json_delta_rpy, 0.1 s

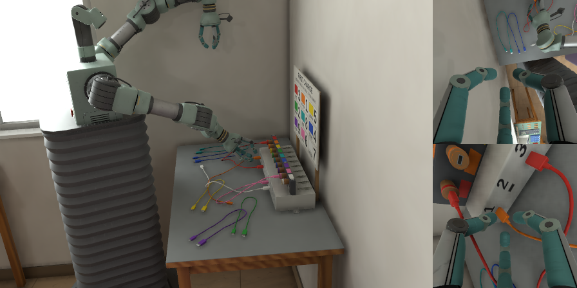R 666 -60 48, 72 -25 -64, -60 22 -77, 31, tips 0 -23 147, 20 11 147, -21 12 147. L 600 178 527, 0 0 -100, 0 -100 0, 30, tips 0 23 147, 20 -11 147, -20 -11 147. Camera -118 -1737 902, 32 86 -39, 93 -37 -7

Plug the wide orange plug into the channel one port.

{"right": {"position": {"x": -14.7, "y": 5.0, "z": 22.5}, "middle": {"middle_x": -0.1, "middle_y": -0.9, "middle_z": 0.0}}}
